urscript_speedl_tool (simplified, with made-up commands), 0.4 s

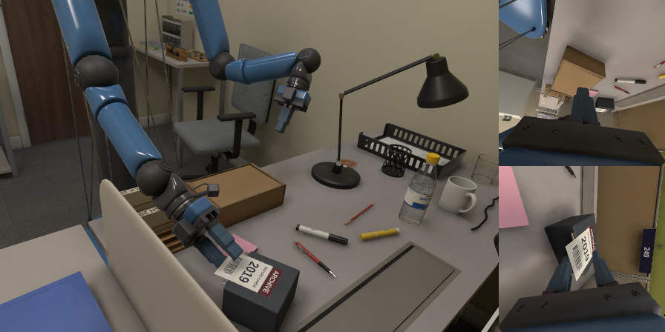R 5 477 519, 74 46 -48, 42 -89 -20, 40. L 130 370 973, -30 83 -47, 84 0 -54, 0. Base. Camera 566, 4 46 89, 100 -10 0

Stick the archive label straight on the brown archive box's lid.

right: speedl(in_tool([-0.001, 0.000, -0.002, 0.01, 0.01, 0.00]), a=5)
right: rq_move(255)
left: speedl(in_tool([0.000, 0.000, 0.000, 0.00, 0.00, 0.00]), a=5)
left: rq_move(255)
set_base([-0.001, 0.000, 0.000])
